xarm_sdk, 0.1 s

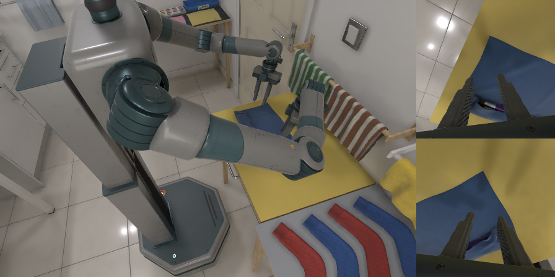R 583 -20 821, -23 11 -97, -59 -80 5, 42. L 585 225 821, -24 -11 -97, 58 -82 -5, 42. Base. Camera 132 -585 1641, 12 63 -77, 95 -30 -9
right.set_servo_cartesian([582.5, -19.8, 820.6, 177.2, 14.7, -37.2])
right.set_gripper_position(278)
left.set_servo_cartesian([585.0, 225.1, 821.1, -177.3, 14.9, 36.0])
left.set_gripper_position(280)
base.move(0.0, 0.0, 0.0)

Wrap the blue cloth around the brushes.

right.set_servo_cartesian([601.8, -19.7, 814.0, 178.9, 9.9, -24.8])
left.set_servo_cartesian([603.0, 221.0, 814.4, -179.0, 9.9, 23.6])
